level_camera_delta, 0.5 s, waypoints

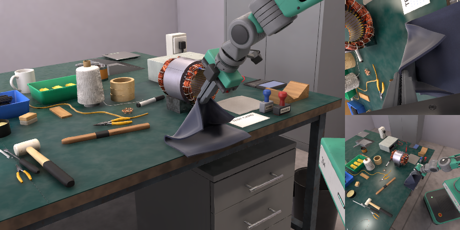R 73 314 1028, -37 77 52, 45 64 -63, 3. Camera 1194, -1 33 94, 100 5 0

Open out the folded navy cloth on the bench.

R455351506500500500497
